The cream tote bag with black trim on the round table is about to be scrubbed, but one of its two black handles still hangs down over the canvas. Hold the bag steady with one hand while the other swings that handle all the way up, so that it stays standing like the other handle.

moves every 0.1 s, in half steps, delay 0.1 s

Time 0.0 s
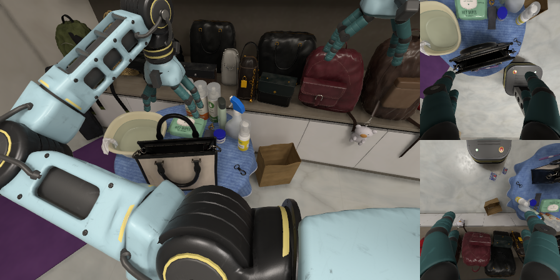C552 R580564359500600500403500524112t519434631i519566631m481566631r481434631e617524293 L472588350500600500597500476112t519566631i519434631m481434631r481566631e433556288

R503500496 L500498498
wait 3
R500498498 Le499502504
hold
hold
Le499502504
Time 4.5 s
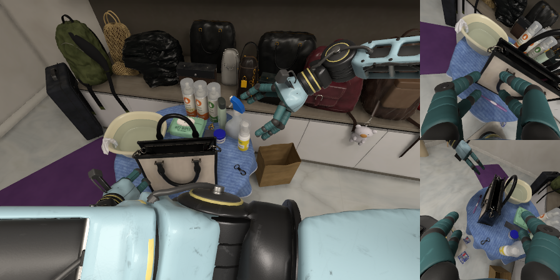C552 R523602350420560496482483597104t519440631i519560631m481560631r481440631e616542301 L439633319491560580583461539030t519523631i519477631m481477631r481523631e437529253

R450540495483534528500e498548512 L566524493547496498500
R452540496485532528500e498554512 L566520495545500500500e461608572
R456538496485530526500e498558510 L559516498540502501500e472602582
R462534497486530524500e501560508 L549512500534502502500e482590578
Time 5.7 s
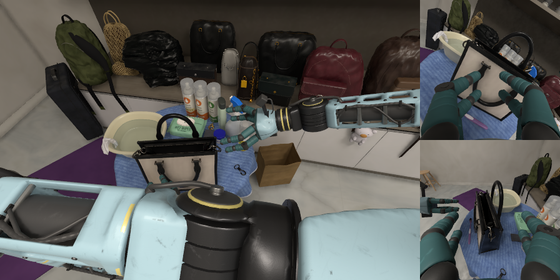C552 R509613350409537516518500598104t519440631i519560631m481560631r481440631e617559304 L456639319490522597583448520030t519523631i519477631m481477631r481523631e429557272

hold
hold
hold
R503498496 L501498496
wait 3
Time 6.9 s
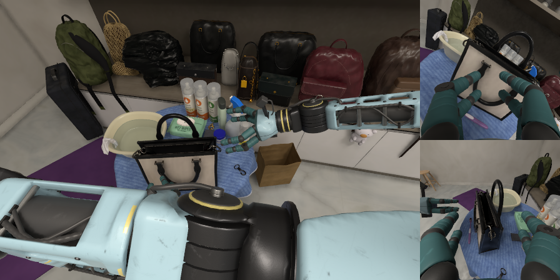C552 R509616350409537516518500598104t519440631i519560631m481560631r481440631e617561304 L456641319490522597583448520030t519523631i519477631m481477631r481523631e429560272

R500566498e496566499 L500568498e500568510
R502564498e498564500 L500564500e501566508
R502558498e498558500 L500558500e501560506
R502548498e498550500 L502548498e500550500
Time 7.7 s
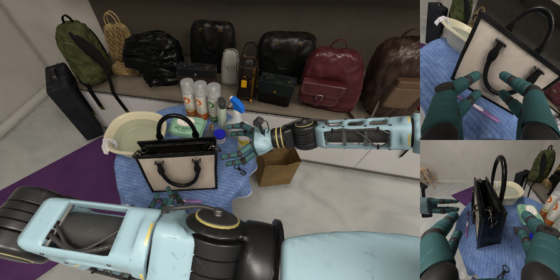C552 R509634350409537516518500598104t519440631i519560631m481560631r481440631e617579304 L456659319490522597583448520030t519523631i519477631m481477631r481523631e430578273

R502526498e498530500 L500526498e498526489
Re500516500
hold
hold
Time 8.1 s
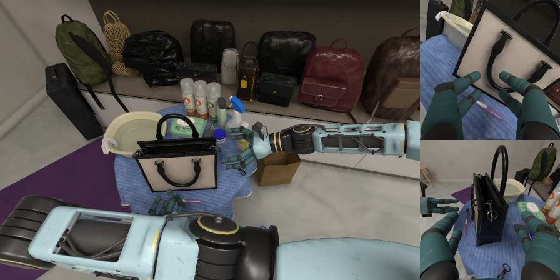C552 R509637350409537516518500598104t519440631i519560631m481560631r481440631e617583304 L456662319490522597583448520030t519523631i519477631m481477631r481523631e429581272

R500500498
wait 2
R483506503t500506500i500495500m500495500r500504500 L502500502
R466516508 L501502508
R445524511500498500500t500505500i500495500m500495500r500504500 L500504514
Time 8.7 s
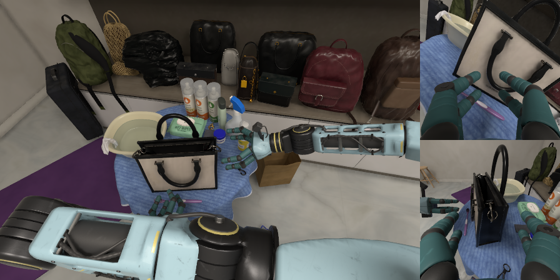C552 R508637350409537516518500598102t519441631i519559631m481559631r481441631e617583304 L456662319490522597583448520030t519523631i519477631m481477631r481523631e429581272

R435528513t500505500i500495500m500495500r500504500 L499504518e502502511
R435526511t500506500i500495500m500495500r500504499 L498504522
R442524508i500495500m500495500 L500506524
R456518507t500506500i500495500m500495500r500504500 L500506524
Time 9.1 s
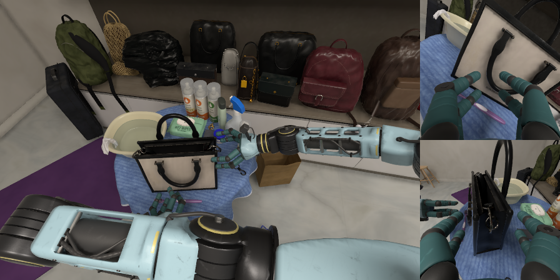C552 R498642353409538515516500599086t519450631i519552631m481552631r481447631e602589303 L456663322490522597583448520030t519523631i519477631m481477631r481523631e430582273

R467512504t500506500i500495500m500495500r500505500 L500504524
Rt500506500i500495500m500495500r500506500 L500504524
Rt500505500i500495500m500495500r500505500 L498504524
Rt500505500i500495500m500495500r500505500 L498504522
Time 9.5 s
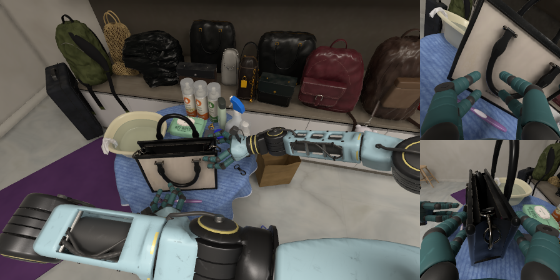C552 R493644354409538515516500599075t519456631i519547631m481548631r481451631e598591302 L456664326490522597583448520030t519523631i519477631m481477631r481523631e430583274

Rt500501500i500495500m500500501r500505500 L498504522
Ri500495500r500505500 L499504520
Rt500502500i500499500m500497500r500502500 L499504518
R500498498t500509500i500489500m500486500r500512500 L499502516
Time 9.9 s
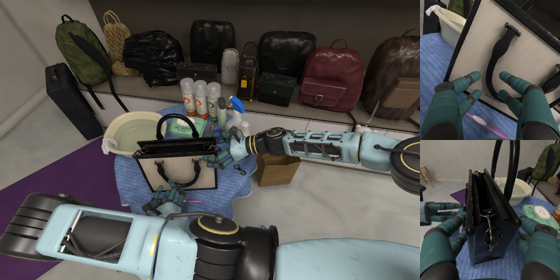C552 R493644354409537515517500599069t519458631i519543631m481547632r481455631e597591302 L455665330490522597583448520030t519523631i519477631m481477631r481523631e430583275

Rt500516499i500478498m500476498r500523499 L500502514
Rt500520497i500472495m500470496r500530496 L500502512
Ri500475496m500472496 L500502510
Ri500478496 L501502508
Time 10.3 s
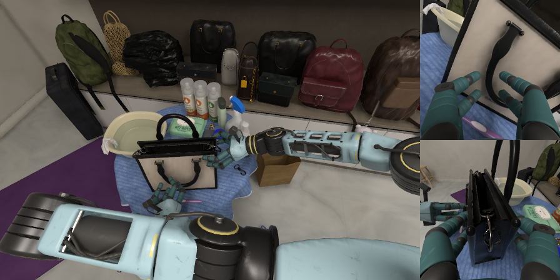C552 R492644354409537515516500599059t519461631i519536631m481541631r481459631e597591302 L455666333490522597583448520030t519523631i519477631m481477631r481523631e430584275

Rm500476497 L501500506
hold
hold
L500498500
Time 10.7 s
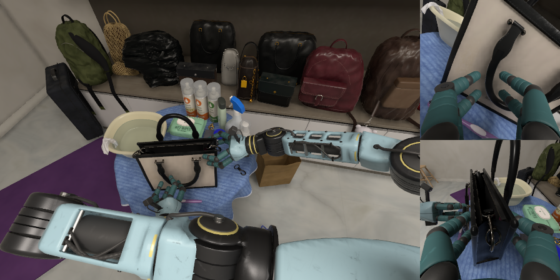C552 R492644354409538516517500599051t519466630i519533630m481537631r481463631e597591302 L455666334490522597583448520030t519523631i519477631m481477631r481523631e430584275

hold
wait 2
L501500506t500488500i500512500m500512500r500488500
L500502512
L499502516t500496500i500503500m500503500r500496500
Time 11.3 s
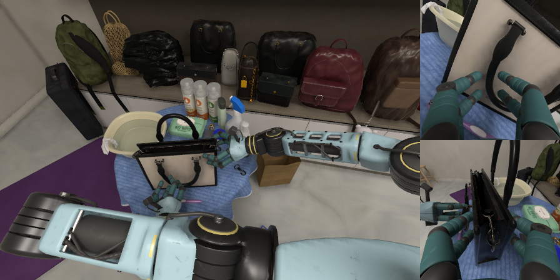C552 R492644354409538516517500599047t519468630i519530630m481534631r481466631e597591302 L455666335490522597583448520015t519515632i519484631m481484631r481516632e430584276

L500502514500498500500t500497498i500505498m500505498r500493497
Ri500485497m500483497 L498500512t500493496i500510495m500510495r500488494
L499500506t500490496i500514494m500514494r500484493
L499500504r500486494
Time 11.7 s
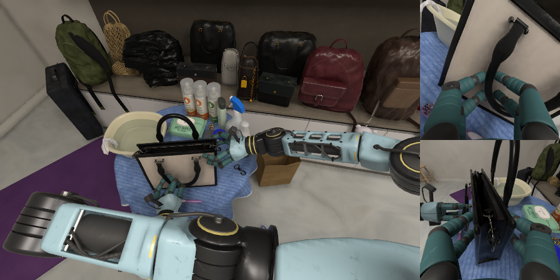C552 R492644354409538516517500599046t519468630i519530630m481534631r481466631e597591302 L455667337490522597583448521009t519513630i519488629m481488629r481513630e430585276

Lr500487495
hold
hold
Li500510496
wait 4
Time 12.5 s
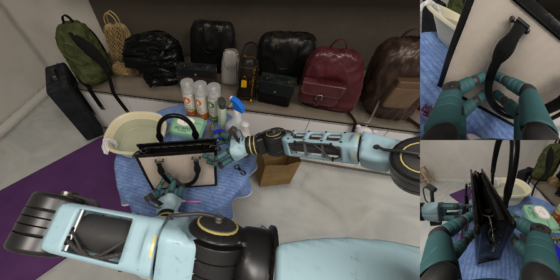C552 R492644354409538516517500599045t519468630i519530630m481534631r481466631e597591302 L455667338489522597583448521007t519512630i519489629m481489629r481512630e430585276

hold
Lt500495498i500507497m500508497r500491496
Li500507497
hold
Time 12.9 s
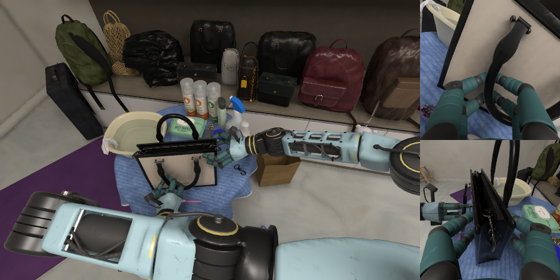C552 R492644354409538516517500599045t519468630i519530630m481533631r481466631e597591302 L455667338489522597583448521000t519507628i519495627m481494627r481506628e430585276

Lt500505502i500494503m500494503r500505503
Lt500501501i500500501m500500501r500499501
Lt500496499i500506498m500507497r500492497
L501496496498504500500t500495499i500507498m500507497r500492497
L501496492492512499500t500500501i500501500m500501499r500499499
L501492484487520496500t500504502i500494503m500495502r500505502
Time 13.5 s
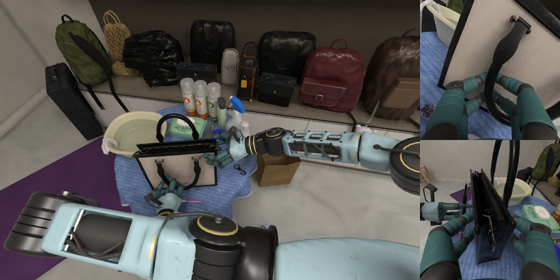C552 R492644354409538516517500599045t519468630i519530630m481533631r481466631e597591302 L455667338490523597583448521000t519508629i519495628m481494628r481506629e430584275

L502490476481528491500t500505502i500492503m500493503r500507503
L501484470478534488500r500506502
L502482464474536483500i500496501
L501478462473538481500t500501500m500499500
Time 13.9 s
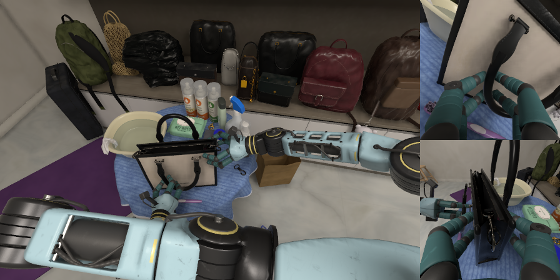C552 R492644354409537516517500599045t519468630i519530630m481533631r481466631e597591302 L455666334506533594583446513008t519512631i519488631m481487631r481512631e430574269

L501476462472536477500
L501474462472536475500
L500470464470534473500
L502468464471532471500
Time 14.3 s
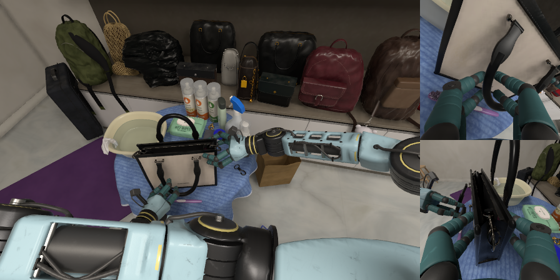C552 R492644354409537516517500599045t519468630i519530630m481533631r481466631e597591302 L456662328529544585577437506010t519513631i519487631m481485632r481513631e432563264

L502464468471528469500m500503499
L503462470472526465500
L502458474472524463500
L504456476470520460500
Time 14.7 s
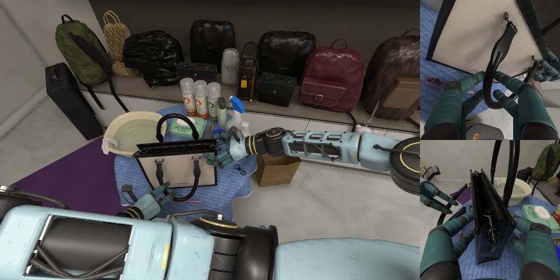C552 R492644354409537516517500599045t519468630i519530630m481533631r481466631e597591302 L456657323549549572566425506010t519513631i519487631m481486631r481513631e436555267

Rt500510499i500487498m500484498 L503454480466516462500
L503452482464510463500
L502450486459508467500m500502500
L501448492459504467500
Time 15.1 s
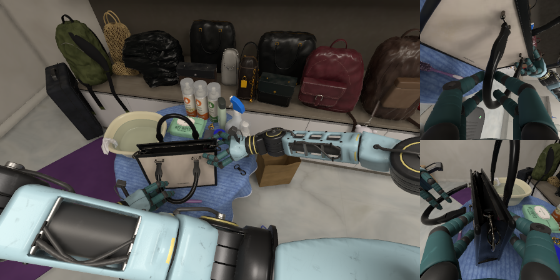C552 R492644354409537516517500599045t519468630i519530630m481534631r481466631e597591302 L457650320565549558550415516010t519513631i519487631m481487631r481513631e439549272

L503446496459502467500
L502446500459498467500
L501446504459496467500
L502448511459494467500m500501499
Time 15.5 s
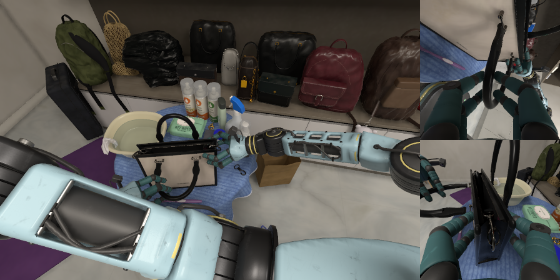C552 R492644354409537516517500599045t519468631i519530630m481534631r481467631e597591302 L457643319573549548536413533010t519513631i519487631m481487631r481513631e442545275

L502448514459492467500
L501450518459488468500
L500452522458486470500
L501456527458482472500
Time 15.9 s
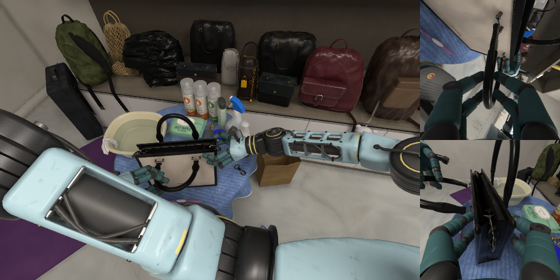C552 R492644354409537516517500599045t519468631i519530631m481534631r481467631e597591302 L457634322580545540517419557010t519513631i519487631m481488631r481513631e446542280

L501458531458480472500
L500460533458478474500m500500501
L502464535459476477500
L501466539459474479500
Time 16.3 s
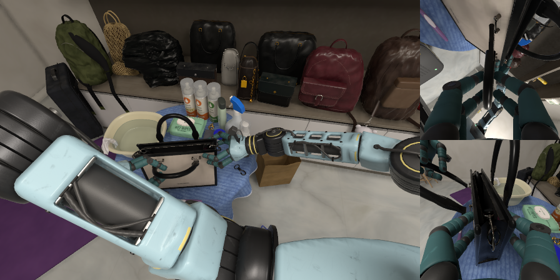C552 R492644354409537516517500599045t519468631i519530631m481534631r481467631e597591302 L457627327582542538499434575010t519513631i519487631m481487631r481513631e449540284

L501470543458472483500
L500474545458472485500m500500499
L500478547460470487500
L500484547459470489500e520490514
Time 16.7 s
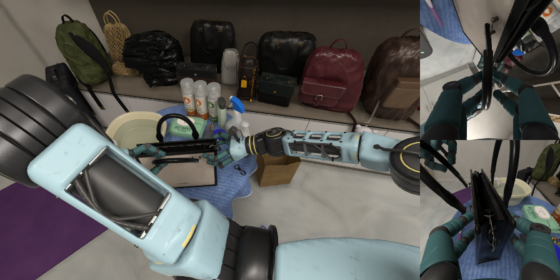C552 R492644354409537516517500599045t519468631i519530631m481534631r481466631e597591302 L457623334581543540481454587010t519513631i519487631m481487631r481513631e453538287

L500488547461470491500e513490504
L501492543462472495500e509492495
L499494540466474498500e505492493
L500496535470476499500e503494492
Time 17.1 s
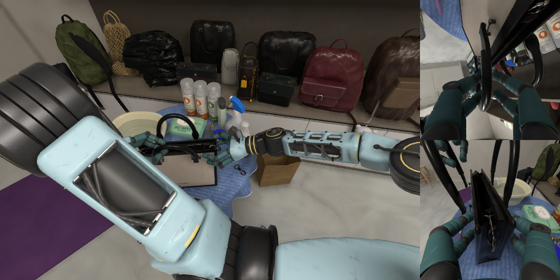C552 R492644354409537516517500599045t519468631i519530631m481534631r481466631e597591302 L457621341577548543467473590010t519513631i519487631m481487631r481513631e455536288

L499498528476480500500e501496494
L501500518484486501500e501498496
hold
L502498502
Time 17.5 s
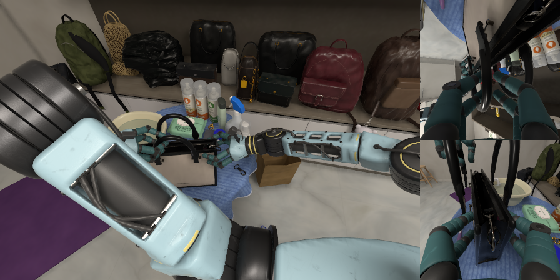C552 R492644354409537516517500599045t519468631i519530631m481534631r481466631e597591302 L456622346572554543456487589010t519513631i519487631m481487631r481513631e456535287

hold
hold
hold
Rt500505499i500493499m500492499r500510498 Lt500512500i500489500m500487500r500512500
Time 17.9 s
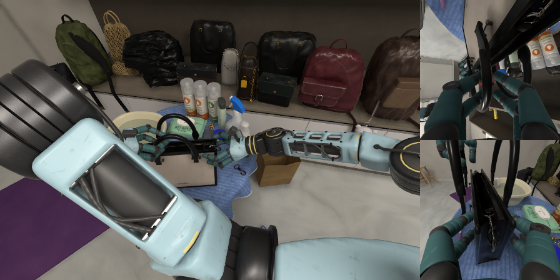C552 R492644354409537516517500599045t519468631i519530631m481534631r481466631e597591302 L456622347571555543456488589010t519513631i519487631m481487631r481513631e456535286

Rt500499500i500499500m500501500r500501500 L500498498t500524500i500477500m500472500r500523500e493504495
Rt500498500i500502500m500502500r500498500 Lt500523500i500477500m500475500r500523500e489504492
Rt500496500i500504500m500504500r500496500 Lm500485499
Rt500490500i500512500m500509500r500491500
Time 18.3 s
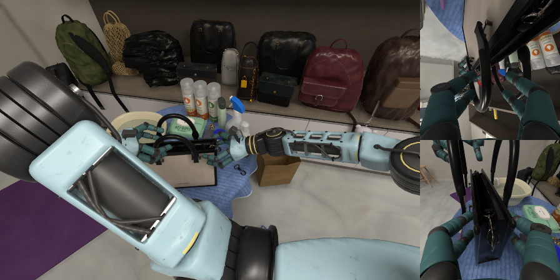C552 R492644354409537516517500599051t519465631i519533631m481537631r481463631e597591302 L456621347571555544455487589056t519537632i519465632m481462631r481535631e455535285

Rt500476500i500526500m500523499r500477499 Lm500499500
Rm500522499
Rt500487500m500514500r500486500
Rm500505500r500495500
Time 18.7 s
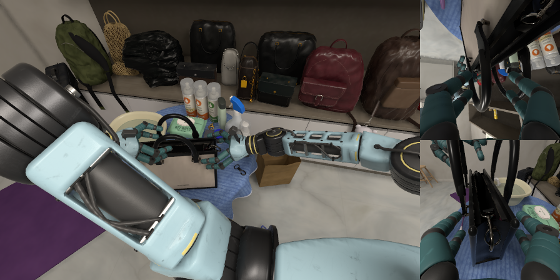C552 R492644354409537516517500599097t519443631i519556631m481558631r481443631e597591302 L456622347571555544456488589060t519538631i519462631m481461631r481538631e455535285

Ri500502500r500499500
Rm500499500
L501498496e493504493
L501496496e492504490
L499496496
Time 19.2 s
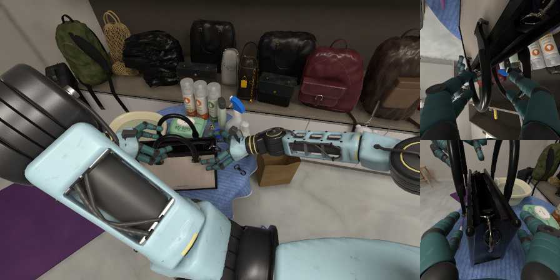C552 R492644354409537516517500599100t519442631i519558631m481558631r481442631e597591302 L456622346571555543456488589060t519538631i519462631m481461631r481538631e454535284

L497494495
L493492495
L488488490
L482482487
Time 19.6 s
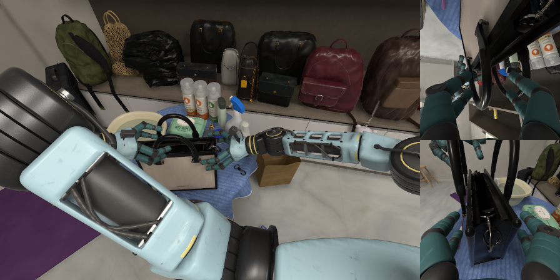C552 R492644354409537516517500599100t519442631i519558631m481558631r481442631e597591302 L455621346571555544456487589060t519538631i519462631m481461631r481538631e454535283

L477476482
R503498496 L471470479
R507496497 L466464476
R513492496 L464460475
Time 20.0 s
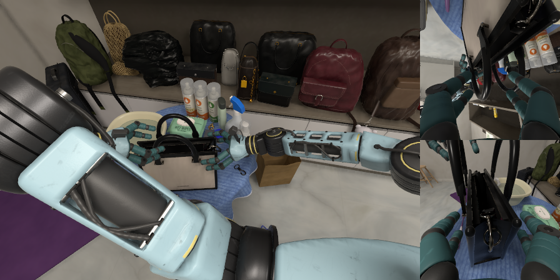C552 R493644354409537516517500599100t519442631i519558631m481558631r481442631e598591302 L451617343571555544455488589060t519538631i519462631m481461631r481538631e455534282

R523488494 L462458475
R538482492 L464458475
R549474488 L468460476
R559466488 L471464479
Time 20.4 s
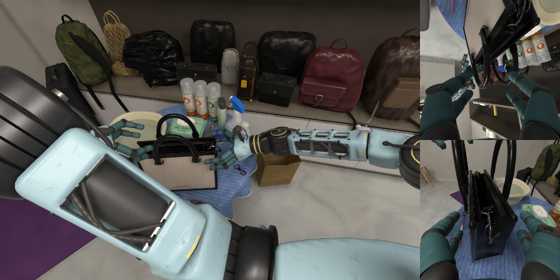C552 R496643353409538516517500599100t519442631i519558631m481558631r481442631e601589303 L445611340571555544455487589060t519538631i519462631m481461631r481538631e455533280

R565460487 L473468481
R567458487 L478476484
R563458487 L484482487
R555464487 L490486490
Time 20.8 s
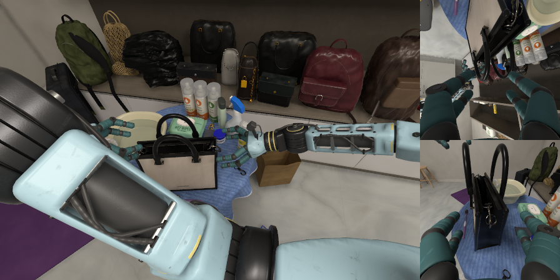C552 R508636351409537516517500598100t519442631i519558631m481558631r481442631e615582304 L441606337571555544455487589060t519538631i519462631m481461631r481538631e455532279

R544472489 L493490493
R532480493
R521488496
hold
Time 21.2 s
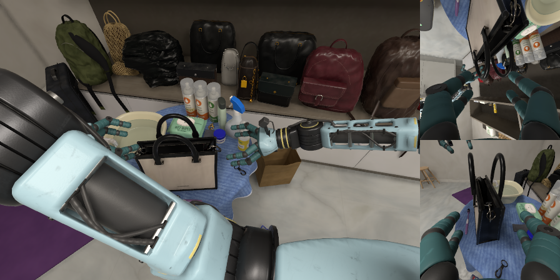C552 R513632350409537516517500599100t519442631i519558631m481558631r481442631e621578303 L440605336571555543456487589060t519538631i519462631m481461631r481538631e455532279

hold
hold
hold
hold
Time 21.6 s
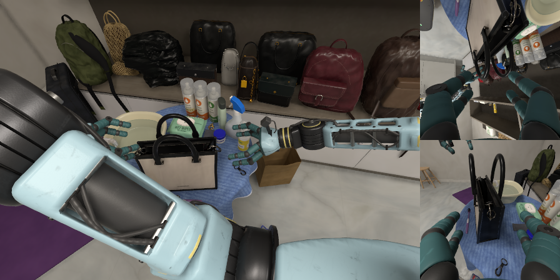C552 R514632350409537516517500599100t519442631i519558631m481558631r481442631e622578303 L440605336571555543456488589060t519538631i519462631m481461631r481538631e455532279

hold
R500498498
hold
hold
